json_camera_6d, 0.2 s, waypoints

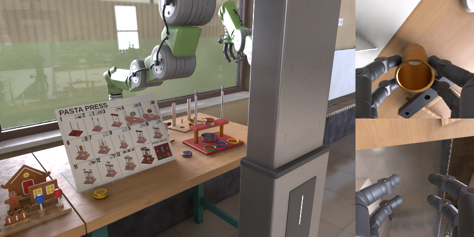R 314 -325 1538, 24 88 41, -55 -23 81, 39, tips 18 -28 147, 18 27 147, -18 27 146, -18 -27 146. L -270 64 1296, 2 96 29, -98 -4 20, 36, tips 19 26 146, 18 -26 146, -18 -26 146, -18 26 146. Base. Camera 509, -2 -96 -28
{"right": {"position": [0.314, -0.325, 1.538], "rotation": [-0.802, 0.421, -0.423, -0.545, -0.229, 0.806], "gripper": 0.039, "thumb": [0.018, -0.028, 0.147], "index": [0.018, 0.027, 0.147], "middle": [-0.018, 0.027, 0.146], "ring": [-0.018, -0.027, 0.146]}, "left": {"position": [-0.270, 0.064, 1.296], "rotation": [-0.199, 0.284, -0.938, -0.980, -0.040, 0.195], "gripper": 0.036, "thumb": [0.019, 0.026, 0.146], "index": [0.018, -0.026, 0.146], "middle": [-0.018, -0.026, 0.146], "ring": [-0.018, 0.026, 0.146]}, "base": [0.000, 0.000, 0.000]}

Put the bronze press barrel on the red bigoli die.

{"right": {"position": [0.314, -0.325, 1.538], "rotation": [-0.802, 0.421, -0.423, -0.545, -0.230, 0.806], "gripper": 0.039, "thumb": [0.018, -0.027, 0.147], "index": [0.018, 0.027, 0.147], "middle": [-0.018, 0.027, 0.147], "ring": [-0.018, -0.027, 0.147]}, "left": {"position": [-0.248, 0.024, 1.309], "rotation": [-0.200, 0.278, -0.940, -0.980, -0.038, 0.197], "gripper": 0.021, "thumb": [0.018, 0.011, 0.141], "index": [0.019, -0.004, 0.139], "middle": [-0.018, -0.005, 0.139], "ring": [-0.018, 0.004, 0.138]}, "base": [0.000, 0.000, 0.000]}
